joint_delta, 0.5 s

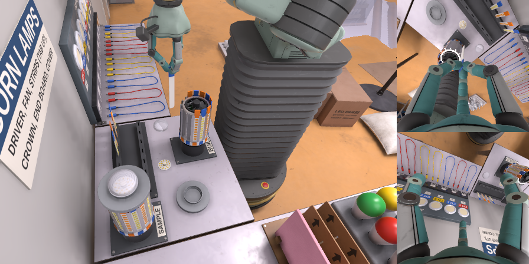R joints 128 4 -102 54 -103 133 92, 522 -22 1239, 0 0 -100, 0 100 0, 142, tips 0 -82 147, 71 41 147, -71 41 147. L joints 131 50 -114 102 -105 118 3, 452 307 1114, -1 4 -100, 100 -8 -2, 0, tips 0 7 145, 8 -5 146, -6 -2 145. Torso joints 341. Base. Camera 450 822 1449, -11 -66 -75, -99 9 7

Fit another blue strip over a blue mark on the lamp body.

R500498499497500501498500 L518479555554534547799502t500488493i482511488m516509489 B500500500
